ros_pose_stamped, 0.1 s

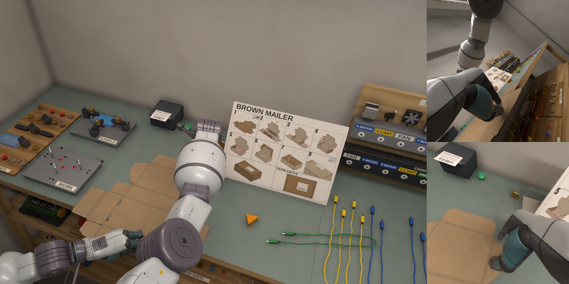R 980 -79 52, -41 23 -89, 90 -9 -43, 32, tips 21 22 153, 21 94 155, 8 54 93. L 641 -43 33, 60 -33 -73, -46 60 -65, 0, tips 22 -46 153, 24 -70 155, 8 -54 93. Base. Camera 195 -451 1009, 69 26 -68, 38 -92 3
right_pose: {position: {x: 0.9803, y: -0.0787, z: 0.0521}, orientation: {x: -0.734, y: -0.636, z: 0.081, w: 0.225}}
right_gripper: {position: 0.0318}
right_thumb: {thumb_x: 0.0213, thumb_y: 0.0221, thumb_z: 0.1535}
right_index: {index_x: 0.0213, index_y: 0.0944, index_z: 0.1549}
right_middle: {middle_x: 0.0085, middle_y: 0.0543, middle_z: 0.0926}
left_pose: {position: {x: 0.6405, y: -0.0434, z: 0.0333}, orientation: {x: -0.343, y: 0.865, z: -0.284, w: 0.232}}
left_gripper: {position: 0.0000}
left_thumb: {thumb_x: 0.0218, thumb_y: -0.0461, thumb_z: 0.1531}
left_index: {index_x: 0.0243, index_y: -0.0698, index_z: 0.1552}
left_middle: {middle_x: 0.0085, middle_y: -0.0544, middle_z: 0.0931}
base: {forward: 0.0000, left: 0.0000, turn_left: 0.000}

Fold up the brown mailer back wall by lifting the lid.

right_pose: {position: {x: 0.9826, y: -0.0769, z: 0.0441}, orientation: {x: -0.734, y: -0.636, z: 0.082, w: 0.225}}
right_gripper: {position: 0.0321}
right_thumb: {thumb_x: 0.0216, thumb_y: 0.0216, thumb_z: 0.1536}
right_index: {index_x: 0.0211, index_y: 0.0946, index_z: 0.1549}
right_middle: {middle_x: 0.0084, middle_y: 0.0549, middle_z: 0.0925}
left_pose: {position: {x: 0.6426, y: -0.0446, z: 0.0174}, orientation: {x: -0.346, y: 0.862, z: -0.286, w: 0.236}}
left_gripper: {position: 0.0001}
left_thumb: {thumb_x: 0.0215, thumb_y: -0.0457, thumb_z: 0.1533}
left_index: {index_x: 0.0250, index_y: -0.0703, index_z: 0.1547}
left_middle: {middle_x: 0.0084, middle_y: -0.0545, middle_z: 0.0925}
base: {forward: -0.0002, left: 0.0000, turn_left: 0.000}
